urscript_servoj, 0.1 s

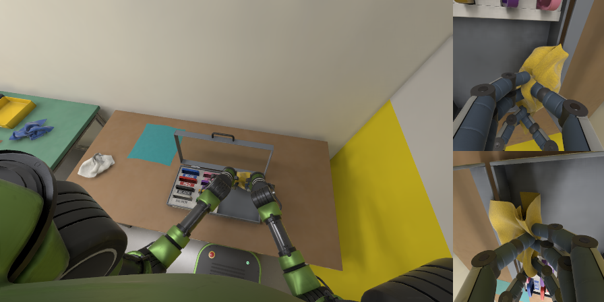R joints -28 -13 100 -25 -34 -135, 466 -32 954, 26 22 -94, -96 -1 -26, 0, tips 0 -1 143, 12 12 144, -12 6 149. L joints -26 -13 100 -22 -33 -139, 465 41 953, 26 -22 -94, 96 -2 27, 0, tips 0 6 145, 12 -6 147, -12 -6 148. Torso joints 833. Base. Camera 100 13 1825, 52 10 -85, 19 -98 0
servoj([-0.4969, -0.2206, 1.7403, -0.4391, -0.5974, -2.3586]) # right
rq_move(255) # right
set_thumb([0.000, -0.001, 0.143]) # right
set_index([0.012, 0.012, 0.144]) # right
set_middle([-0.012, 0.006, 0.149]) # right
servoj([-0.4608, -0.2345, 1.7497, -0.3775, -0.5718, -2.4328]) # left
rq_move(255) # left
set_thumb([0.000, 0.006, 0.145]) # left
set_index([0.012, -0.006, 0.147]) # left
set_middle([-0.012, -0.006, 0.148]) # left
set_torso([0.833])
set_base([0.000, 0.000, 0.0000])

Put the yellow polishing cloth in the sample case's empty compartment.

servoj([-0.5169, -0.2438, 1.7205, -0.4930, -0.5700, -2.2922]) # right
set_thumb([0.000, 0.022, 0.128]) # right
set_index([0.012, 0.000, 0.138]) # right
set_middle([-0.012, -0.023, 0.132]) # right
servoj([-0.4795, -0.2595, 1.7331, -0.4272, -0.5406, -2.3701]) # left
set_thumb([0.000, -0.024, 0.126]) # left
set_index([0.012, 0.017, 0.133]) # left
set_middle([-0.012, 0.020, 0.133]) # left
